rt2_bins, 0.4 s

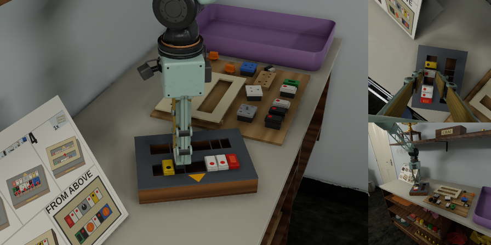R 982 149 106, 0 1 -100, 52 -85 0, 45. Base. Camera 614 936 758, 35 -75 -56, -91 -41 -1

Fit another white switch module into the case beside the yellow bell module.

0 129 128 122 127 128 128 203 128 128 128
